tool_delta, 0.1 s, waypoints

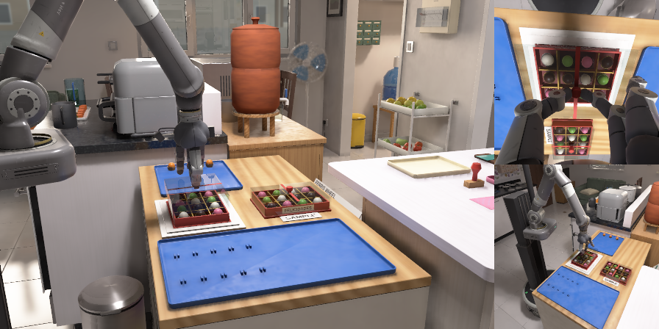R -156 420 1266, 2 100 3, -26 -3 97, 13, tips 0 -20 175, 30 101 174, 0 16 176, -30 101 174. Base. Camera 535, 0 29 96, 100 1 0

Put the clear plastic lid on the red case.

R500500508501497501488t500521491i500506497m500468483r500506497 B501500500
